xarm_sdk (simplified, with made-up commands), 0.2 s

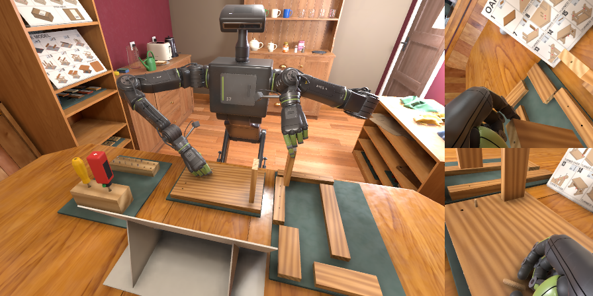R 374 -66 800, -32 40 -86, 76 65 1, 6, tips 18 31 106, 18 62 108, 6 43 74, -10 40 66, -21 39 60. L 424 245 1000, -1 29 -96, -100 -1 1, 37, tips 15 -10 125, 15 -82 125, 6 -44 67, -10 -42 59, -22 -41 54. Base. Camera 1055 164 1397, -81 -20 -56, -24 97 0
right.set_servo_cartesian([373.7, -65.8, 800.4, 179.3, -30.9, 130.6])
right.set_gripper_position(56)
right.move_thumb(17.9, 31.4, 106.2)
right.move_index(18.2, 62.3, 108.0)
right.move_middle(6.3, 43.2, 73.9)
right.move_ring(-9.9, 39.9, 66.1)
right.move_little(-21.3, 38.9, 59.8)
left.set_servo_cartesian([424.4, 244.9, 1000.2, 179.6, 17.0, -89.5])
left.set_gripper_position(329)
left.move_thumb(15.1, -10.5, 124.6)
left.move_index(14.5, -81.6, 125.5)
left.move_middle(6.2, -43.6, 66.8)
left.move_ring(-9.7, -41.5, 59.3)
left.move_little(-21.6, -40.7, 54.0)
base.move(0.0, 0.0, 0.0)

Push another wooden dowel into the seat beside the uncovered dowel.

right.set_servo_cartesian([373.1, -66.1, 797.8, 179.5, -30.9, 130.5])
right.set_gripper_position(12)
right.move_thumb(16.9, 36.4, 106.2)
right.move_index(18.2, 57.3, 108.0)
right.move_middle(6.3, 43.3, 74.1)
right.move_ring(-9.9, 40.0, 66.3)
right.move_little(-21.2, 39.2, 59.3)
left.set_servo_cartesian([424.6, 244.9, 1000.4, 179.6, 17.0, -89.5])
left.set_gripper_position(201)
left.move_thumb(15.2, -15.8, 124.2)
left.move_index(15.3, -75.2, 125.1)
left.move_middle(6.2, -43.7, 66.7)
left.move_ring(-9.8, -41.6, 59.1)
left.move_little(-21.3, -40.7, 53.9)
base.move(-0.1, -0.1, 0.0)
